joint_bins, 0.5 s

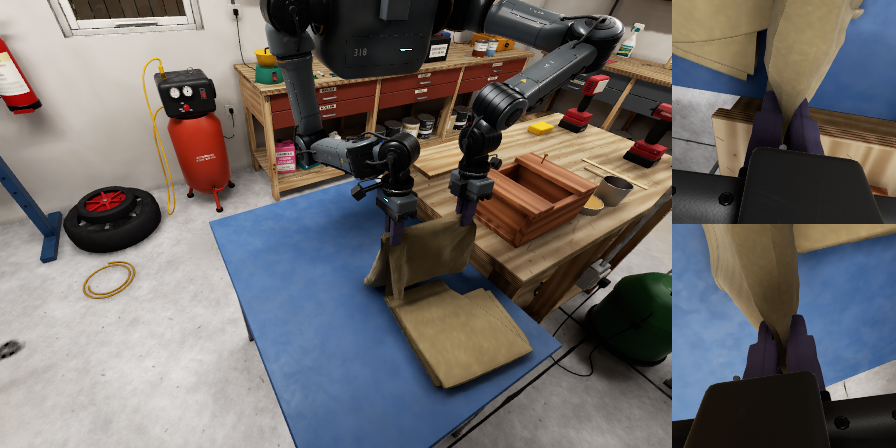R joints 2 -7 -10 113 -30 -107 -54, 445 -118 237, 20 0 -98, 98 1 20, 10. L joints 86 24 -108 107 -71 -21 83, 442 91 237, 20 1 -98, -98 -2 -20, 9. Torso joints 600. Base. Camera 882 -456 747, -69 30 -66, 36 93 4

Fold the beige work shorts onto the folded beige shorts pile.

136 128 118 118 129 130 137 15 129 139 127 129 131 127 120 12 128 128 128 128
